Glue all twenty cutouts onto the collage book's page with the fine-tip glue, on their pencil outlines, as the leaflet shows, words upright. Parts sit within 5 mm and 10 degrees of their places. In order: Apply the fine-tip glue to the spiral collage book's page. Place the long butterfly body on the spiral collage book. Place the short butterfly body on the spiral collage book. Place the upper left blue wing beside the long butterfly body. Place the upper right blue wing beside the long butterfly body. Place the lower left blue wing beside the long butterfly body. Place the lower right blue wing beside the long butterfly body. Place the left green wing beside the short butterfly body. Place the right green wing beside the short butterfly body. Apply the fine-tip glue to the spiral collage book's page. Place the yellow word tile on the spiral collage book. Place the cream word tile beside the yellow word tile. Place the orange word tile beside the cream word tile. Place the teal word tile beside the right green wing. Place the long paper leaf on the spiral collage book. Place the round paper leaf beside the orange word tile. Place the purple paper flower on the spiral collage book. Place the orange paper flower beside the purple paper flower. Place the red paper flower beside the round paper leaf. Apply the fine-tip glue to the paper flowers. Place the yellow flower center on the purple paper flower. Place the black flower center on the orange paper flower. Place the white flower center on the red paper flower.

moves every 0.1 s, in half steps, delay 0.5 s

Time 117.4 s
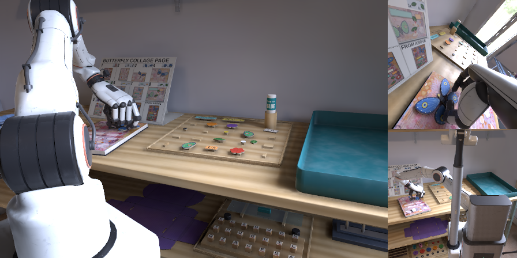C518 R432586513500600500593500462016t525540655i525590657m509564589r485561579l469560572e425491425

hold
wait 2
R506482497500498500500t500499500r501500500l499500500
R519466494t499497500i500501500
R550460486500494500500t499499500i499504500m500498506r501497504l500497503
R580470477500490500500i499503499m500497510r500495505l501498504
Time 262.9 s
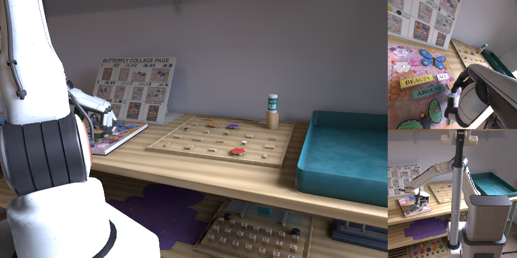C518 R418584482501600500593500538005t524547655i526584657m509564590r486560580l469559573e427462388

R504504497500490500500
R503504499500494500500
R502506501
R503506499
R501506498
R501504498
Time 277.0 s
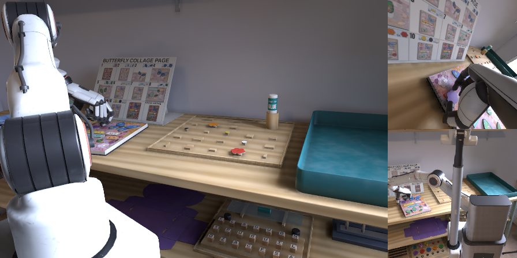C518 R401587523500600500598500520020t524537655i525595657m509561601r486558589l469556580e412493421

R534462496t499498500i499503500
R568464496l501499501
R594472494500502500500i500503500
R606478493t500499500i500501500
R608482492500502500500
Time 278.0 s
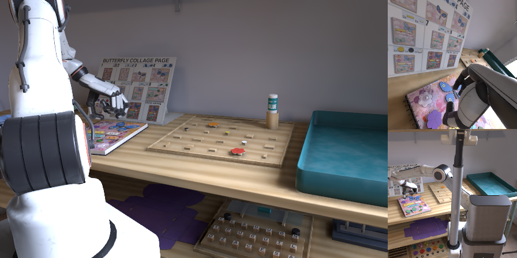C518 R420578522500600500598500520024t524535655i524599657m509562605r486557594l470555585e422483417

R610494493
R613494492501502498500
R608494492501504498500
R608496492
R610498493501502498500
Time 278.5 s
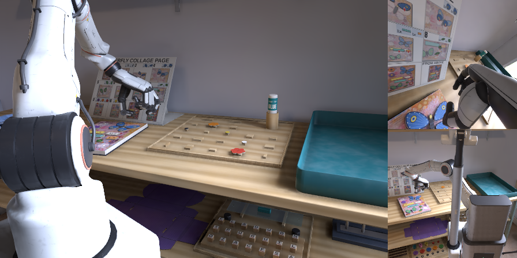C518 R450576521499600500598501518025t524535655i524599657m509562605r486557594l470555585e434477413

R608500492501504498500
R609500490
R607500491
R597500493502502496500
R580504495
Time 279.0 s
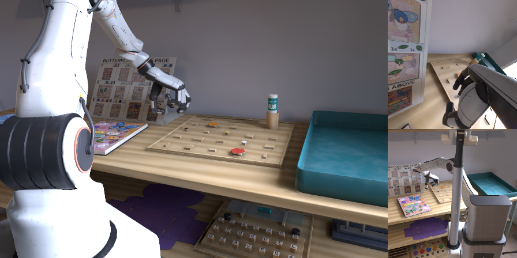C518 R481575519499600499599501515025t524535655i524599657m509562605r486557594l470555585e446475412

R554506497501502498500
R531504496
R514502496
hold
hold
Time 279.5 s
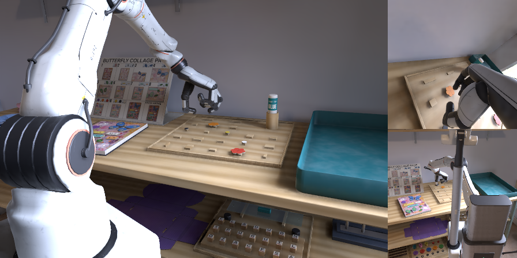C518 R510576518499600499599501513024t524535655i524599657m509562605r486557594l470555585e457477413

hold
R499514502503502499500
R502528505
R501538503
R501534498
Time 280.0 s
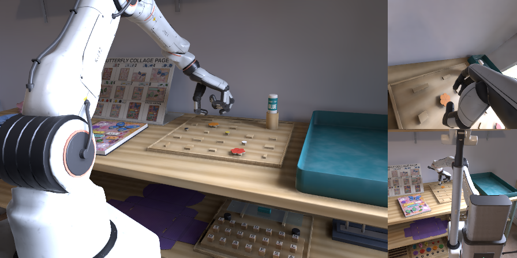C518 R518577517500600499599501513024t524535655i524599657m509562605r486557594l470555585e460478414

R499528497
R501516498
R501506498
hold
hold
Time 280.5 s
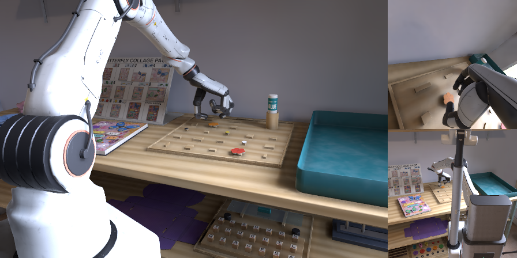C518 R519583518500600500599500512024t524535655i524599657m509562605r486557594l470555585e460481416

Rt500504500i500497500
Rt501506500i501495500
Ri501495500
Ri501495500
Rt500497500i500498500
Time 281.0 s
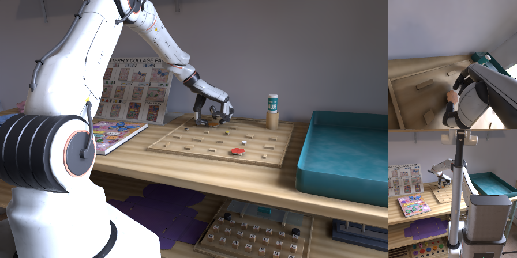C518 R519587518500600500599500512024t524535655i524599657m509562605r486557594l470555585e461482417

Rt500499499i500498499m500500499l500500499
Rt500501498i500497498m500500496r500501496l500500497
Rt500504499i500495498m500499495r500500496l501500496
Rt500505499i501495499m500500495r500500496l501501496
Rm500500495r500500496l501501496
Rm500500496r500500496l501501496
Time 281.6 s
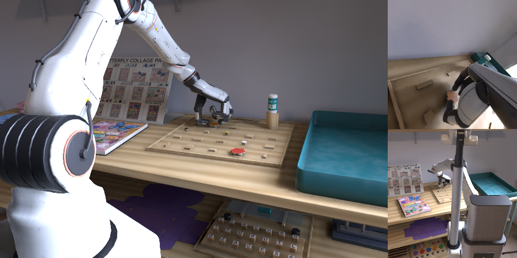C518 R519587518500600501599500512017t524539655i525593657m509562605r486557594l470555585e461482417

R499496497m500500496r500501496
R499486497m500500496r500501496l500501497
R496472498
R476464503m500500496r499501496l500501497
R452466506
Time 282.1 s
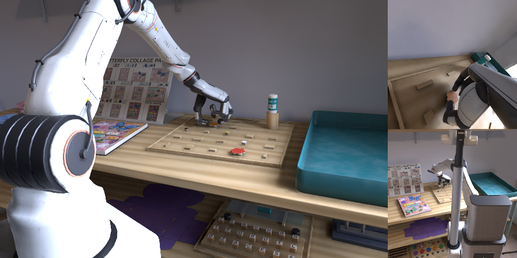C518 R519587518500600501599500512017t524538654i525592656m509562599r486557588l470556580e461482417

R426474511m500501497r499501497l500501498
R412480512500498500500
R402484513500496500500m500502498r500502499l500501499
R399488514
R398492516497498501500
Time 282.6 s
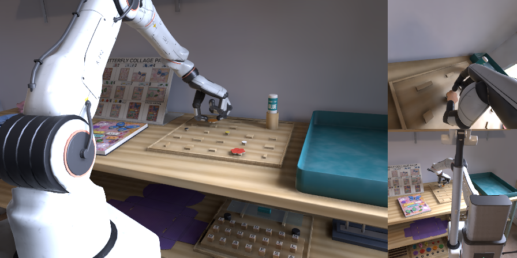C518 R516583519500600501599500512017t524538655i525592657m509562593r486558583l470558575e460480416

R398492516499496502500r499502499
R397494515499496502500
R399496514
R399498514499498502500
R399498514499496502500
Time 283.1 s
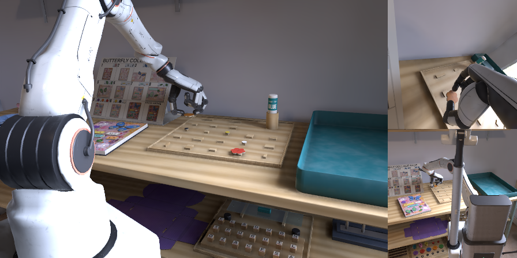C518 R492578523501600501599499513018t524538655i525592657m509564589r486560580l469559573e450478415

R398498516
R398500516499496502500
R397504515
R397504515501496503500
R401504515
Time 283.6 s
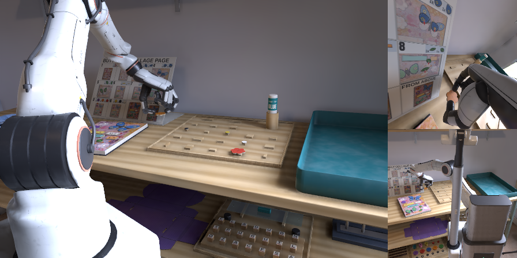C518 R464577528501600500599499515018t524538655i525592657m509564589r485561580l469559573e439481418

R399506514
R399512514499496502500
R407516514
R426518511
R446520507501498503500
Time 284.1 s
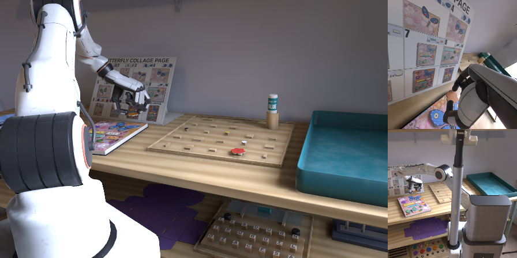C518 R436577532501600500598499518018t524538655i525592657m509564589r485561580l469559573e427488423

R473518504
R491514500
hold
R501500498
hold
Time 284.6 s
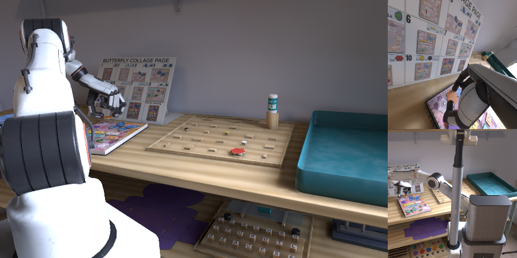C518 R410581536501600499598499520018t524538655i525592657m509564589r485561580l469559573e415503429

R501498498
hold
hold
hold
hold
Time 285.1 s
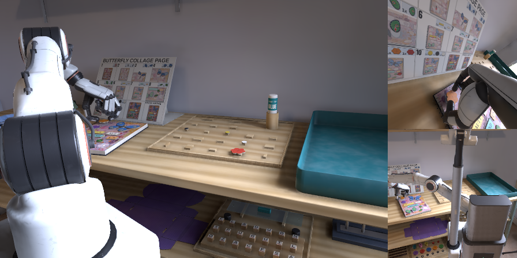C518 R406585537500600500598500521018t524538655i525592657m509564589r485561580l469559573e413506430

R502498496
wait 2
R501496498
R501500498
R500504496501500498500
R500508496
R499506497
R501506498
R499504497
R500504496t501505498
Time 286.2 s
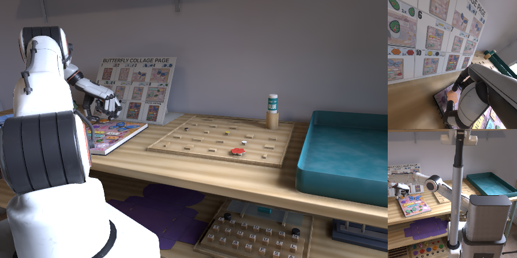C518 R406585537500600500598500521018t524538655i525592657m509564589r485561580l469559573e413506430

R501498498
hold
hold
hold
hold
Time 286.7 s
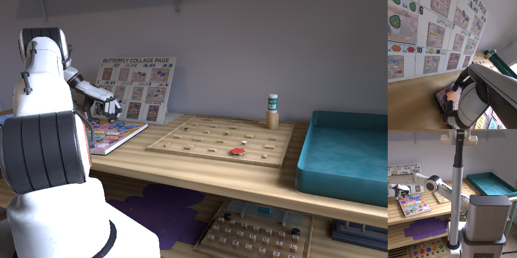C518 R406587537501600500598499521018t524539655i525592657m509564589r485561580l469559573e413506430

hold
R500498496t501504499i500497499
Rt500501500i500499500
Rt500499500i500501500
Rt499498500i500502500
Rt500497500i500503500
R501498498t500499500m500500501r500500501l500500501
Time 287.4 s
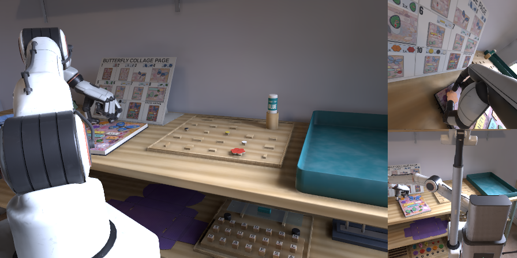C518 R406587537501600500598499521018t524538654i525592657m509564589r485561580l469559573e413507430

Ri500502500m500499507r500500504l500500504
Rt500501500m500497510r500499506l501497507
Rm500498511r501495507l501498504
Ri499500500m499500508r500497508l501497506
Rm499501506r500500505l501499506
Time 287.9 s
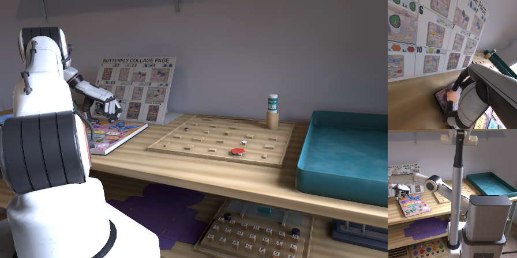C518 R406587537501600500598499521021t524537655i525593657m509564589r485561580l469559573e413506430

Rr500501505
Rm500500502r500500503
R502494496
R506480494r500499501
R516466488500498500500t499497500i500503500m500500501
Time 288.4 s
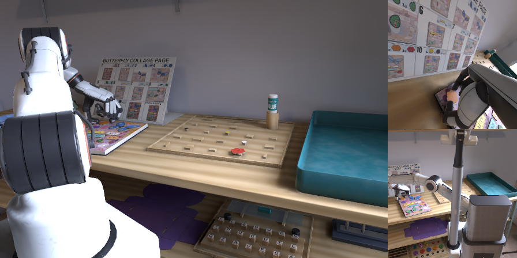C518 R406587537501600500598499521020t524537655i524595657m509561601r486557588l469557579e413506430

R537466472500492500500
R556474459500488500500t499498500
R567478452500486500500
R578482444500484500500
R585484439500482500500
